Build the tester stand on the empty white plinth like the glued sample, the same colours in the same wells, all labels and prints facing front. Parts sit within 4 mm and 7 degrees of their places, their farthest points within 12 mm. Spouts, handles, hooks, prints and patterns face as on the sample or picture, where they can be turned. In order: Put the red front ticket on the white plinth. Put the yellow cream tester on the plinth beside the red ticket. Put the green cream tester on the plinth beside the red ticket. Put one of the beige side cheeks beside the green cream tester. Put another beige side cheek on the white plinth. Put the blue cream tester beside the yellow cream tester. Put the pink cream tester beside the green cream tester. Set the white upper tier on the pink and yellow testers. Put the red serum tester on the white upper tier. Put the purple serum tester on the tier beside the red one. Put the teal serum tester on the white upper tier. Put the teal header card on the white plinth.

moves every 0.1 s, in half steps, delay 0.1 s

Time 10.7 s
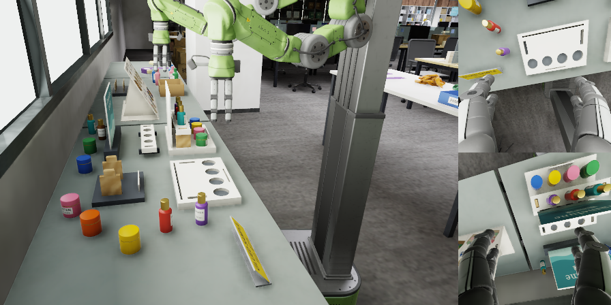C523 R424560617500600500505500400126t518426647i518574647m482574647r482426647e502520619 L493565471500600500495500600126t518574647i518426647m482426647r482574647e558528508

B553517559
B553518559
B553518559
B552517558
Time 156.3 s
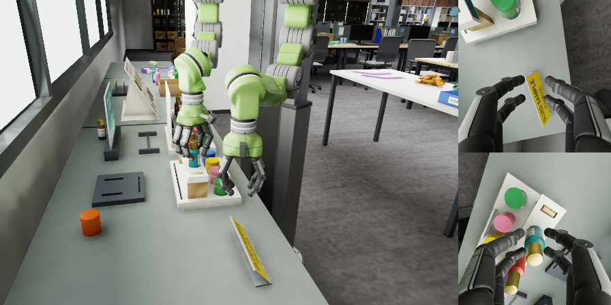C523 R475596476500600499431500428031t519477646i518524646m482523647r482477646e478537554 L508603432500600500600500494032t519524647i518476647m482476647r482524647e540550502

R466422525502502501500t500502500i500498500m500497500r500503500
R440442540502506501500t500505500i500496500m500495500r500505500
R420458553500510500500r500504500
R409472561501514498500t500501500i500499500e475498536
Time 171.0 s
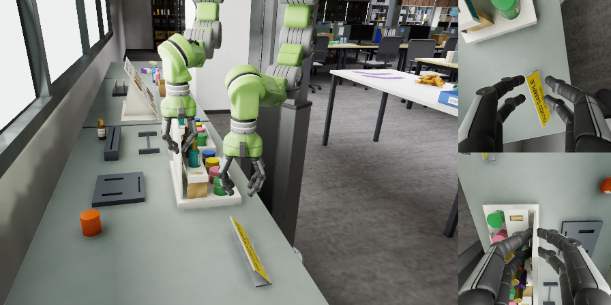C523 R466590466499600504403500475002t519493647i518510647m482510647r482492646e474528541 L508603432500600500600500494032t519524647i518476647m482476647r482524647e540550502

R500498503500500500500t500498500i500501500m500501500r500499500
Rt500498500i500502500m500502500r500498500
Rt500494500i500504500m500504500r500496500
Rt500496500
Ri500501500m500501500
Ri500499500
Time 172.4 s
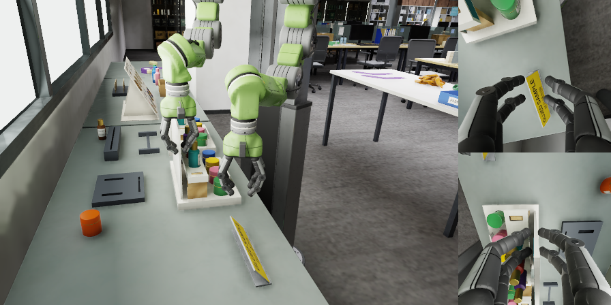C523 R466590466499600504403500475010t519487647i518513647m482513647r482487647e474528540 L508603432500600500600500494032t519524647i518476647m482476647r482524647e540550502

R500480503
R500458503
R500428503497500500500e498474499
R502408504t500498500i500502500m500501500r500498500e498468499
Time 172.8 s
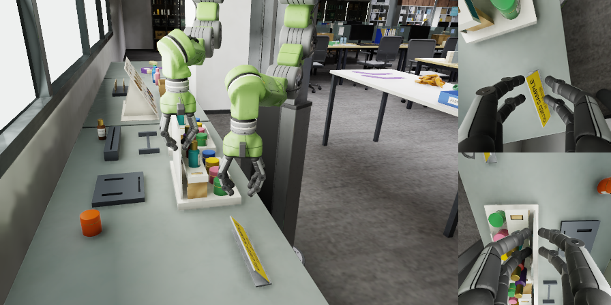C523 R466586466499600504403500475011t519487647i518513647m482513647r482487647e474526540 L508603432500600500600500494032t519524647i518476647m482476647r482524647e540550502

R505404504498500499500t500493500i500507500m500507500r500493500e501456496 Le498498499
R512412504498500499500t500487500i500512500m500512500r500487500
R534424508t500484499i500516500m500517500r500483500
R559430512t500487499i500514500m500514500r500486500
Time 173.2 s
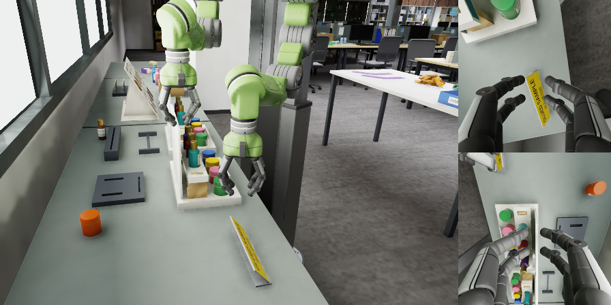C523 R467566466499600501403500475028t519477647i518521647m482521647r482479647e476516541 L508603432500600500600500494032t519524647i518476647m482476647r482524647e540550502

R572440517498500499500
R573454520
R557474521
R540488517500500500500
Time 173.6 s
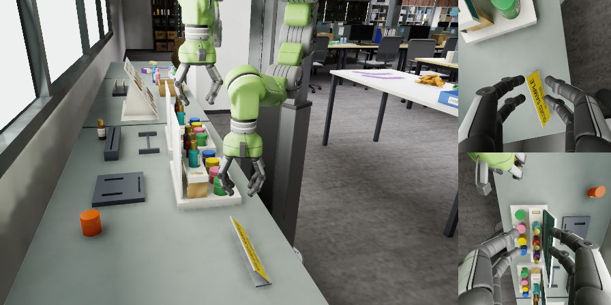C523 R480555468500600500403500475049t519467646i518532647m482532647r482468647e480511544 L508603432500600500600500494032t519524647i518476647m482476647r482524647e540550502

R526498512e509506504
R514500508e504510501
R508498506e503508500
R506496505e501506498 Le498500499
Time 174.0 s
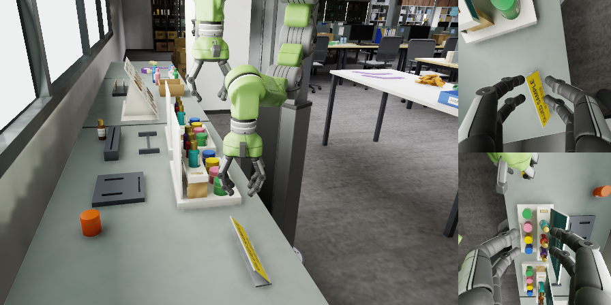C523 R487554471499600500403499475050t519467646i518533647m482533647r482467647e482512545 L508603432500600500600500494032t519524647i518476647m482476647r482524647e540551501

hold
hold
hold
hold
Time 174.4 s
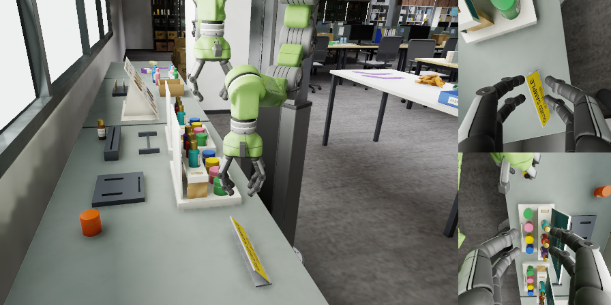C523 R488554471500600500403500475050t519467646i518533647m482533647r482467647e483512545 L508603432500600500600500494032t519524647i518476647m482476647r482524647e540551501

hold
hold
hold
hold
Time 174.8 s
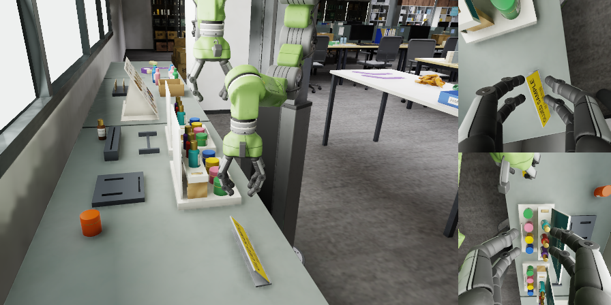C523 R487554471500600500403500475050t519467646i518533647m482533647r482467647e483512545 L508603432500600500600500494032t519524647i518476647m482476647r482524647e540551501

hold
hold
hold
hold
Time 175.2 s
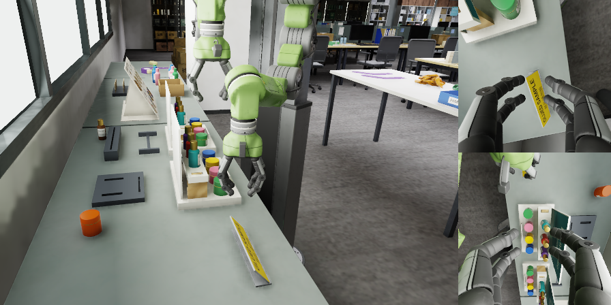C523 R487554471500600500403500475050t519467646i518533647m482533647r482467647e483512545 L508603432500600500600500494032t519524647i518476647m482476647r482524647e540551501

done
